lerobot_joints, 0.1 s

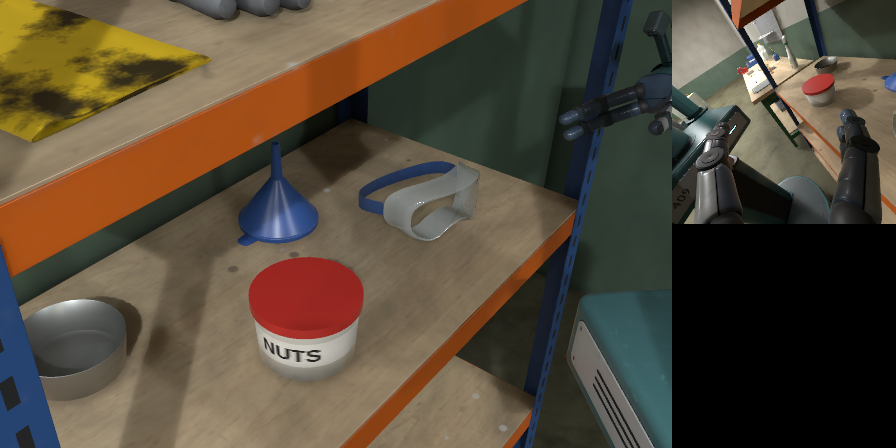R joints 31 -20 41 112 51 97 -45, 387 62 239, -44 88 -19, 85 34 -40, 106, tips 0 -63 122, 10 62 123, -10 62 123. Torso joints 842. Camera -325 445 620, 82 -9 -56, -11 -99 1
{"j1.pos": 31.3, "j2.pos": -19.5, "j3.pos": 40.7, "j4.pos": 111.9, "j5.pos": 50.5, "j6.pos": 96.6, "j7.pos": -44.5, "grip.pos": 100, "thumb_x.pos": 0.0, "thumb_y.pos": -63.4, "thumb_z.pos": 122.3, "index_x.pos": 9.7, "index_y.pos": 62.3, "index_z.pos": 123.3, "middle_x.pos": -9.7, "middle_y.pos": 62.4, "middle_z.pos": 123.3, "t1.pos": 842.3}

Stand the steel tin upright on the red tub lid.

{"j1.pos": 31.1, "j2.pos": -19.2, "j3.pos": 39.5, "j4.pos": 112.1, "j5.pos": 50.5, "j6.pos": 97.3, "j7.pos": -43.8, "grip.pos": 100, "thumb_x.pos": 0.0, "thumb_y.pos": -63.4, "thumb_z.pos": 122.3, "index_x.pos": 9.7, "index_y.pos": 62.3, "index_z.pos": 123.3, "middle_x.pos": -9.7, "middle_y.pos": 62.3, "middle_z.pos": 123.3, "t1.pos": 818.7}
